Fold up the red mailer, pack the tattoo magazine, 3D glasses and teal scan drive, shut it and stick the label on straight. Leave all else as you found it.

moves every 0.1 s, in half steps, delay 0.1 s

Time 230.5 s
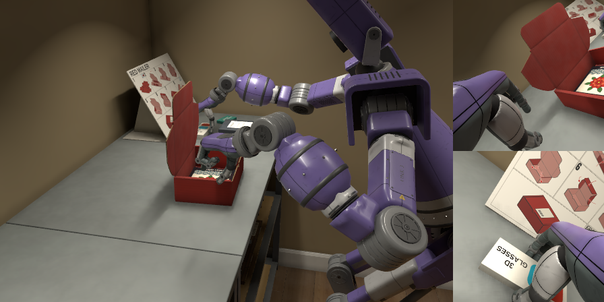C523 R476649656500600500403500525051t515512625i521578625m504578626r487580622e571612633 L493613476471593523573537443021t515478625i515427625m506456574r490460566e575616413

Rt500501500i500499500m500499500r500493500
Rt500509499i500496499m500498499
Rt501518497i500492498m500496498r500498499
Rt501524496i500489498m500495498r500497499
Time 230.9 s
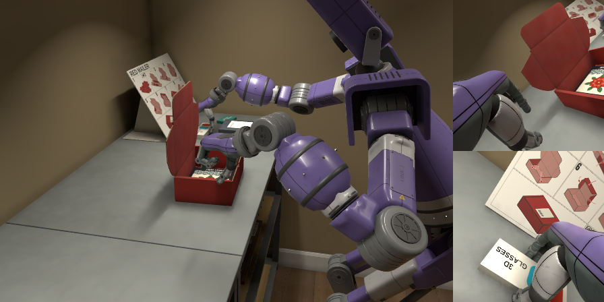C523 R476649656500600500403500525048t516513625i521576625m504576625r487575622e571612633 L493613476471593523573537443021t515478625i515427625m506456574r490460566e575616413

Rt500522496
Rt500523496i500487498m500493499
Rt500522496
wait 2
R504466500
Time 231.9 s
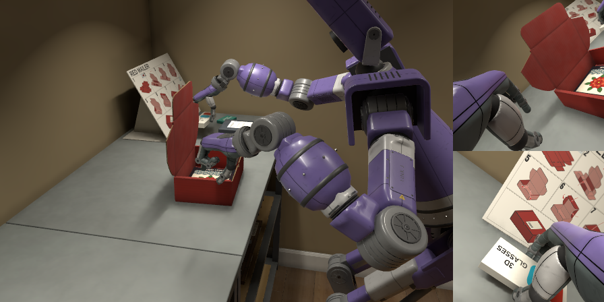C523 R479632653500600500403499525046t516515624i521576625m504576625r487575622e572607636 L493613476471593523573537443021t515478625i515427625m506456574r490460566e575616413

R537456417e527502516
R540478400499498498500
R539486397
R539488392497496499500
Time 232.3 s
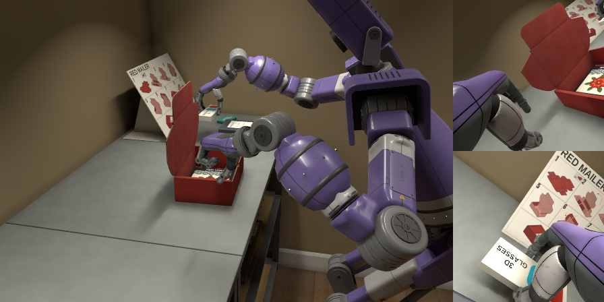C523 R487625634499600501403499524046t516515624i521576625m504576625r487575622e577609639 L493613476471593523573537443021t515478625i515427625m506456574r490460566e575616413

R540486394
R540486394t499523496r501497499
R540488394499498498500
R539488397499496498500
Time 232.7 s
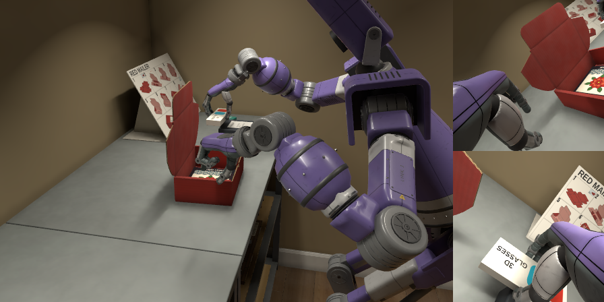C523 R494622614499600501403499523046t515515624i521575625m504576625r487575621e577611638 L493613476471593523573537443021t515478625i515427625m506456574r490460566e575616413

R537486393
R530486392e458494475
R518490391499496498500e451472480
R502494389e441456476
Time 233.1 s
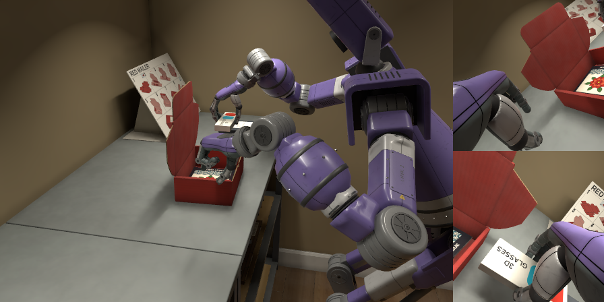C523 R501619589499600501402499520046t515514624i521575625m504576625r488575621e568610632 L493613476471593523573537443021t515478625i515427625m506456574r490460566e575616413

R489498389e434450466
R479500386497498499500e432448456
R476500390497496499500e433458445
R477500392e436462437
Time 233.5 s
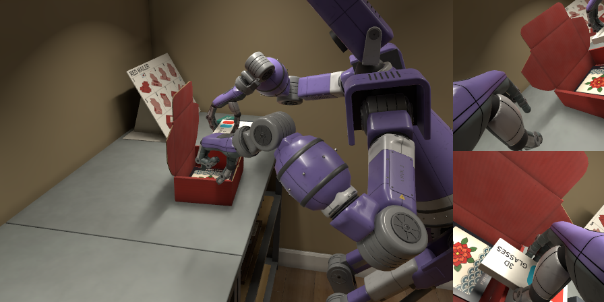C523 R498619565500600500402500519046t515514624i521575625m504576625r488575621e554600623 L493613476471593523573537443021t515478625i515427625m506456574r490460566e575616413

R478502394500498500500e441466428
R477510396500498500500e449482422
R476524405
R482554440498498501500
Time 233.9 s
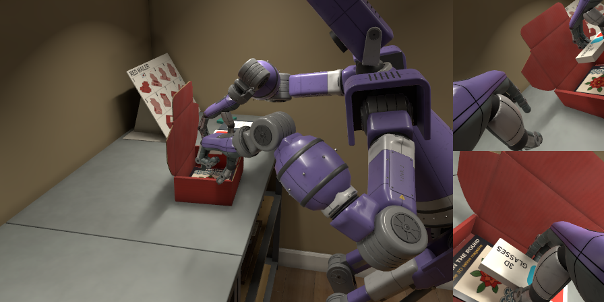C523 R493621543501600501402501518046t515514624i521575625m504576625r488575621e542596606 L493613476471593523573537443021t515478625i515427625m506456574r490460566e575616413

R487584475
R492598497
R494592501e519544507
R496570502e514530507
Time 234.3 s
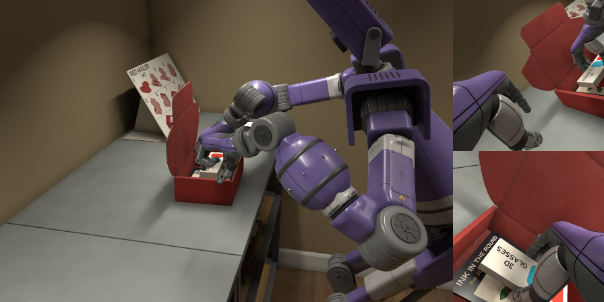C523 R491640540501600500401501517046t515514624i521575625m504576625r488576621e544606604 L493613476470593523573537443021t515478625i515427625m506456574r490460566e575616413

R498546501e509518505
R501524502e505512502
hold
hold
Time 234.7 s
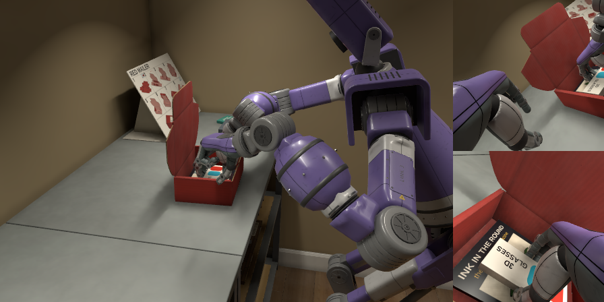C523 R490646540500600500401500517046t515514624i521575625m504576625r488575621e546608605 L493613476471593523573537443021t515478625i515427625m506456574r490460566e575616413

hold
hold
R500502500
R498502501
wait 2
Rt500517498i499491499m501495499r500498500
Rt500506500i500497500m500498500r500499500
Rt500499500i500501500m500501500r500501500
Ri500501500r500501500
Rt500499500i500502500m500502500r500502500
Rt500499500i500502500m500503500r500503500
Rt500496500i500506500m500507500r500507500
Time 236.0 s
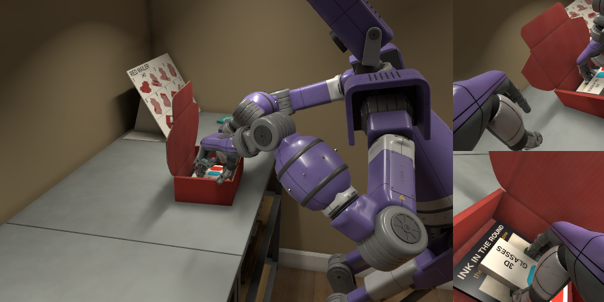C523 R490646540500600500401500517052t515511625i521578625m504578625r488578621e546609605 L493613476471593523573537443021t515478625i515427625m506456574r490460566e575616413

Rt500494500i500508500m500508500r500508500
Rt500497500i500506500r500506500
hold
hold
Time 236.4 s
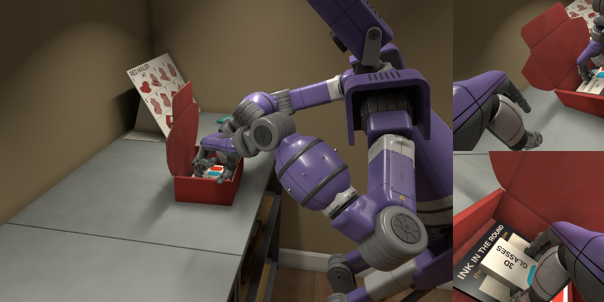C523 R490646540500600500401500517063t515507625i521585625m504586625r488586621e546609605 L493613476470593523573537443021t515478625i515427625m506456574r490460566e575616413

Rt500501500
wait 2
R502460499
R504420500t500499500i500502500m500501500r500502500
R512398503e483450501
R517400514t500498500m500502500e488448508
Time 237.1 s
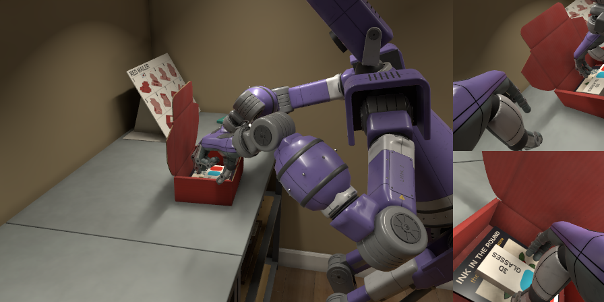C523 R491635540500600500401500517064t515507625i521586625m504586625r488587622e543602605 L493613476471593523573537443021t515478625i515427625m506456574r490460566e575616413

R521424545500502500500m500501500e507462534
R525454579500506500500e526480563
R528478599500508500500e543492579
R527492607502508499500i500501500m500501500r500501500
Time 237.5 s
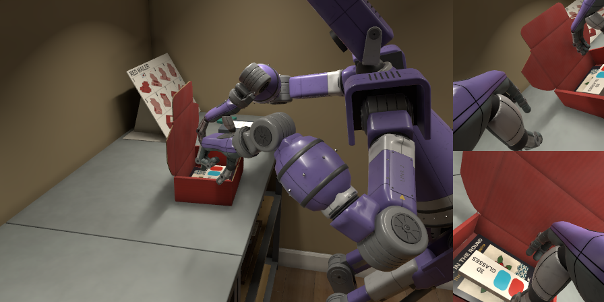C523 R496621552499600500402499520066t515506625i521587625m504588625r488588621e548597617 L493613476471593523573537443021t515478625i515427625m506456574r490460566e575616413

R528496608501506497500
R528496608499506498500
R527496607500508500500
R526496609502508499500t500499500i500501500r500501500e579488567
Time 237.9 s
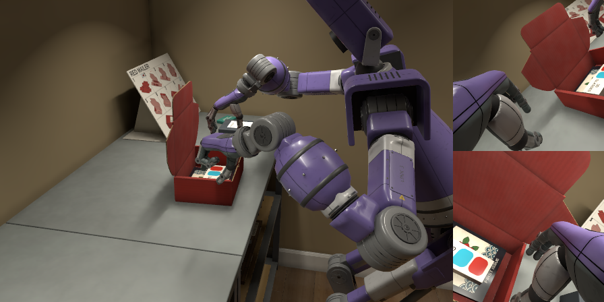C523 R502620575500600499403500525067t515506625i521588625m504588625r487588621e563598634 L493613476470593523573538443021t515478625i515427625m506456574r490460566e575616413

R526496609502508499500e587482566
R525498607500508500500t500499500m500501500r500501500
R519502608500508500500
R510504614500508500500
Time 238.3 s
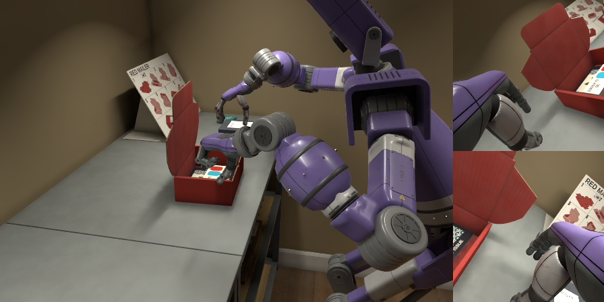C523 R507619596500600500404500529068t515505625i521589625m504589625r487589621e577595643 L493613476470593523573538443021t515478625i515427625m506456574r490460566e575616413

R501508612500506500500
R492514613500506500500t500499500i500501500m500501500r500501500
R489516611500508500500
R487514611500508500500
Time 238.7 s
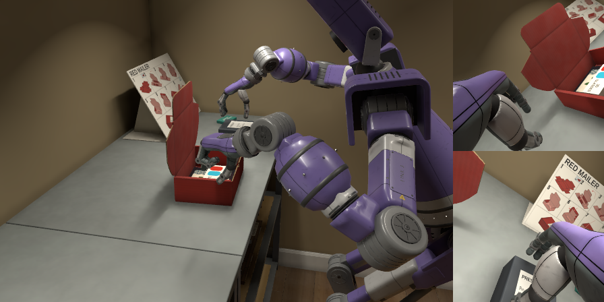C523 R507622623500600500406500535070t515505625i521589625m504590625r487590622e595592650 L493613476470593523573538443021t515478625i515427625m506456574r490460566e575616413

R489516611502508499500e527488507
R490516608503508501500t500499500i500501500r500501500
R490516612501508502500
R489516611500508500500
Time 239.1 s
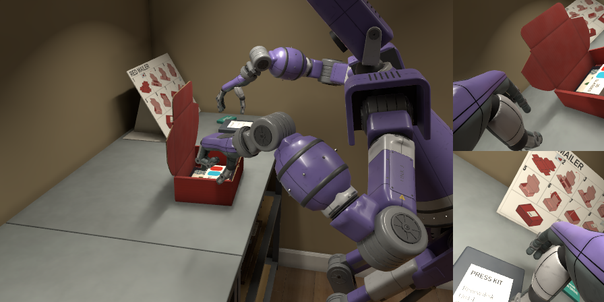C523 R504625646500600500408500540071t515504625i521590625m504590625r487591622e600591651 L493613476470593523573537443021t515478625i515427625m506456574r490460566e575616413

R487516611500508500500
R488516609501508502500t500499500m500501500
R490516608503508501500
R489514611503508501500
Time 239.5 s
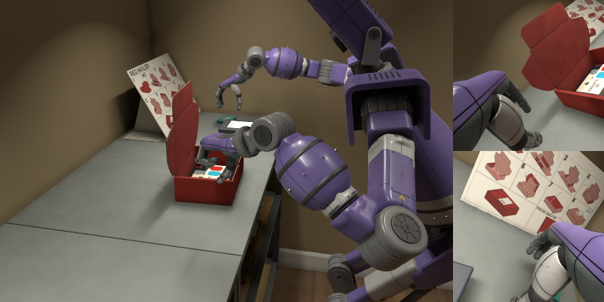C523 R502628671500600499411501545072t515503625i521590625m504590625r487591622e596592651 L493613476470593523573537443021t515478625i515427625m506456574r490460566e575616413

R485514608501508502500
R487514602e442494485
R491510561502504499500
hold
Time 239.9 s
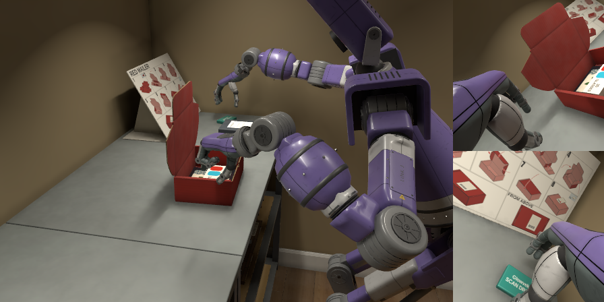C523 R500631693500600499413501549072t515503625i521590625m504591625r487591622e586592648 L493613476470593523573537443021t515478625i515427625m506456574r490460566e575616413

R497500499
hold
R500506500
R498542501500502500500
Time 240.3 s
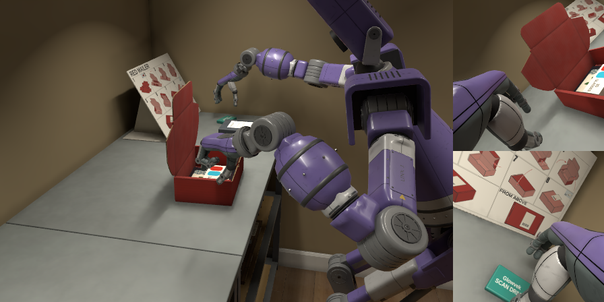C523 R500632694500600500413500550072t515503625i521590625m504591625r487591622e586592648 L493613476471593523573537443021t515478625i515427625m506456574r490460566e575616413

R498580501500504500500
R497588499500504500500
R499570498
R500536500
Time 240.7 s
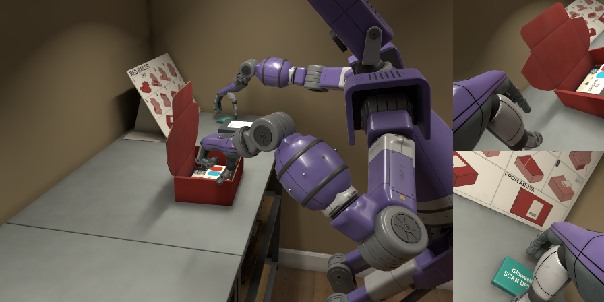C523 R499646694500600500414501552072t515503625i521590625m504591625r487591622e585598646 L493613476471593523573537443021t515478625i515427625m506456574r490460566e575616413

hold
R500500500
Rt500501500i500498500m500497500r500497500
Rt500504500i500495500m500495500r500495500
Rm500495500r500495500
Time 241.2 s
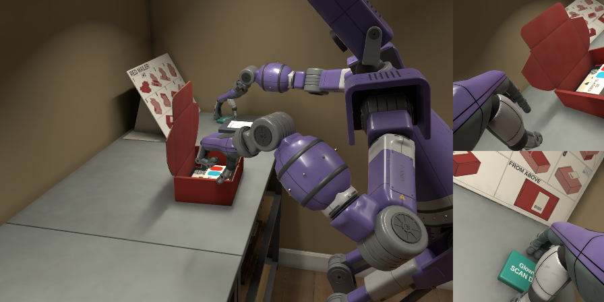C523 R499649694500600500414500552071t515503625i521589625m504589625r487589621e585599646 L493613476470593523573537443021t515478625i515427625m506456574r490460566e575616413

Rt500503500i500495500m500495500r500495500
Rt500503500i500495500m500495500r500495500
Rt500503500i500495500m500495500r500495500
Rt500504500i500495500m500495500r500495500
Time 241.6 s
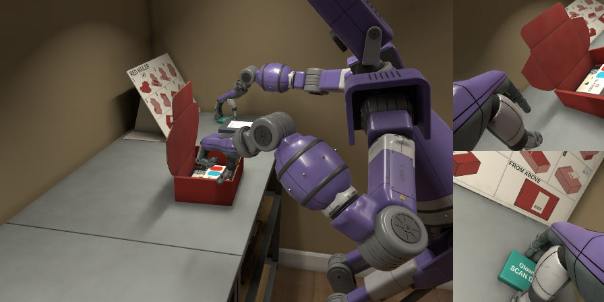C523 R499649694500600500414500552059t515508625i521582625m504582625r487583621e585599646 L493613476471593523573537443021t515478625i515427625m506456574r490460566e575616413

Rt500504500i500495500m500495500r500495500
Rt500504500i500495500m500495500r500495500
Rt500504500i500495500m500495500r500495500
Rt500499500i500495500m500495500r500495500
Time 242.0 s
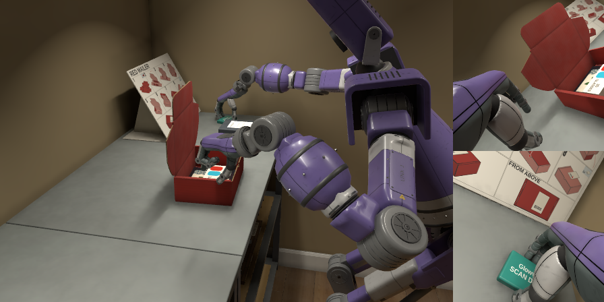C523 R499649694500600500414500552051t515511625i521577625m504577625r487577622e585599646 L493613476471593523573537443021t515478625i515427625m506456574r490460566e575616413

Rt500505500i500498500m500499500r500495500
Rt500515498i500495499m500499499r500499500
Rt501524496i500492498m500497498r500498500
Rt501524496i500490498m500495498r500497499
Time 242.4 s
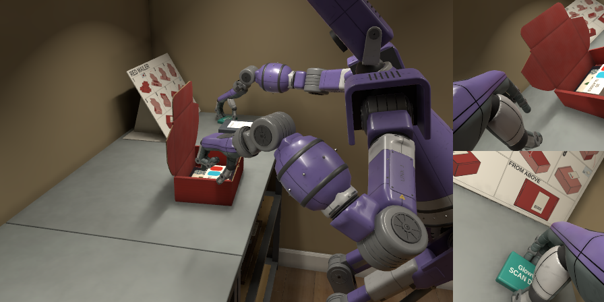C523 R499649694500600500414500552048t516513624i521575626m504576625r487575622e585599646 L493613476471593523573537443021t515478625i515427625m506456574r490460566e575616413

Rt500523496i500486497m500492498
hold
hold
R502466499
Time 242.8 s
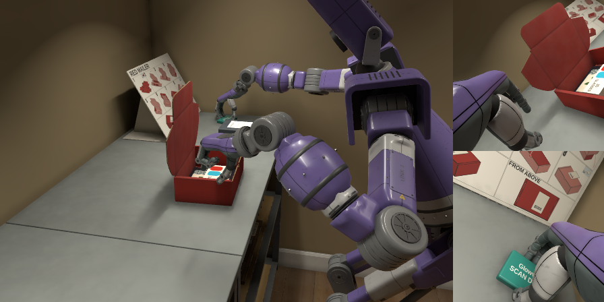C523 R499649694500600500414500552046t516513624i521575625m504575625r487575622e585599646 L493613476471593523573537443021t515478625i515427625m506456574r490460566e575616413

R505428498
R509404487
R511408471500498500500
R505430438500496500500e535474515
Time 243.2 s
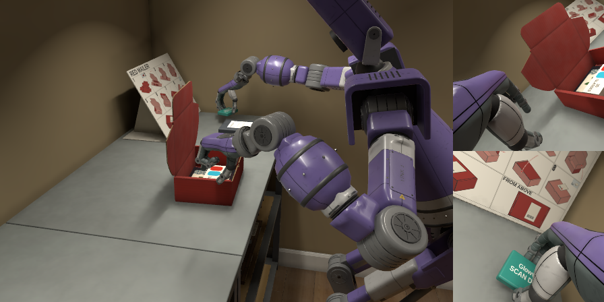C523 R501635692500600500414500552046t516513624i521575625m504575625r487575622e590593649 L493613476471593523573537443021t515478625i515427625m506456574r490460566e575616413

R499462406500492500500
R496484390499492498500
R493492384497492499500
R492494385498492501500t498523496m501493499r501497499
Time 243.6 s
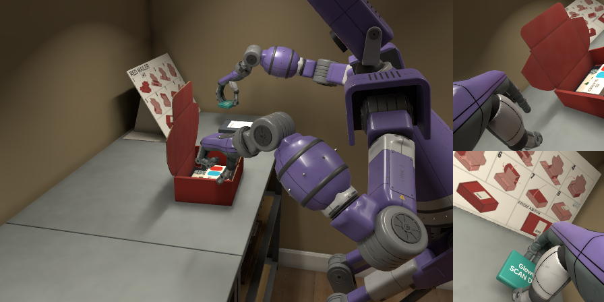C523 R500627672500600501412500548046t516513624i521575625m504575625r487575622e596592651 L493613476471593523573537443021t515478625i515427625m506456574r490460566e575616413

R492496385500490500500
R492494385499490498500
R492494387497492499500e478502495
R492494387497492499500e473502493
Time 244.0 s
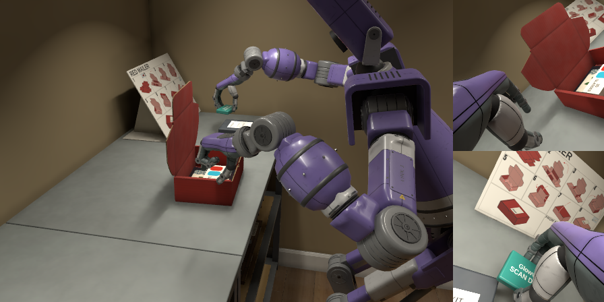C523 R499625648500600501409499542047t515513624i521575625m504575625r488575621e594593650 L493613476471593523573537443021t515478625i515427625m506456574r490460566e575616413

R492494387499492498500e464510488
R492492387500492500500e455512483
R492492387498492501500e455510483
R493492389497490499500
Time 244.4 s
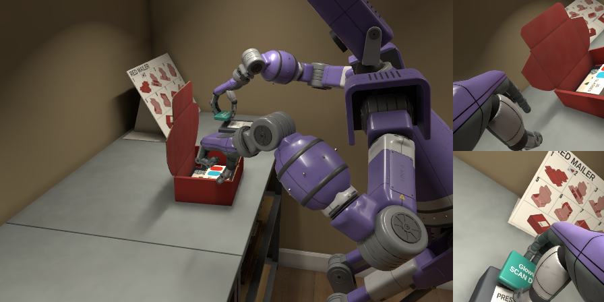C523 R498624626500600501407499538047t515513624i521575625m504575625r488575621e587594648 L493613476471593523573537443021t515478625i515427625m506456574r490460566e575616413

R492494387499490498500t501523496m500492498r500497500
R491492388500492500500
R493494389500492500500
R492494387500492500500e431502455
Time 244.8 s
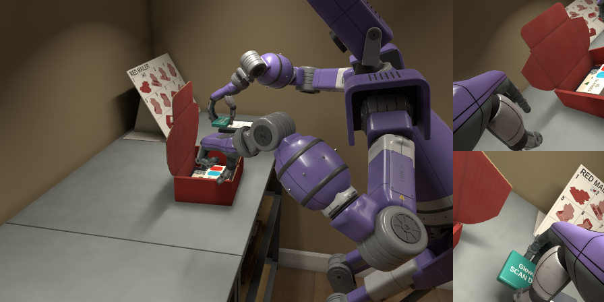C523 R496623602500600500405500532046t515513624i521575625m504575625r488576622e575597642 L493613476471593523573537443021t515478625i515427625m506456574r490460566e575616413

R492492387499492498500
R492492387499492498500
R493494389500492500500
R493494389500492500500
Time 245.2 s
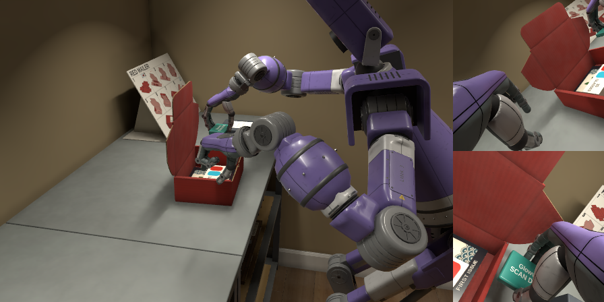C523 R494621578500600500403500526046t515513624i521575625m504575625r488576622e560598630 L493613476471593523573537443021t515478625i515427625m506456574r490460566e575616413

R492492387500492500500e440492426
R493494389500492500500e445490424
R492500391498490501500e453494420
R491528414
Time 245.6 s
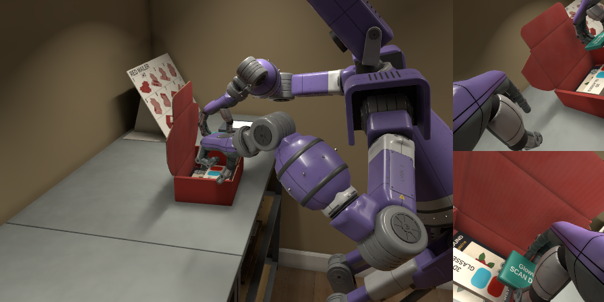C523 R493620551500600500402500519046t515513624i521575625m504575625r488576622e544597610 L493613476471593523573537443021t515478625i515427625m506456574r490460566e575616413

R490558439500496500500
R489580472
R490586493
R496572502
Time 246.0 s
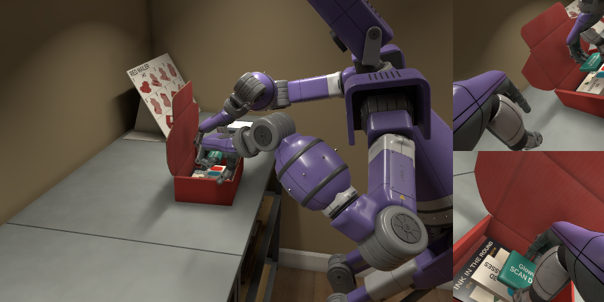C523 R491633540501600500401501517046t515513624i521575625m504575625r488576622e544604604 L493613476471593523573537443021t515478625i515427625m506456574r490460566e575616413

R498548501e510520507
R500522500t502523496i499487498r500496499
hold
hold
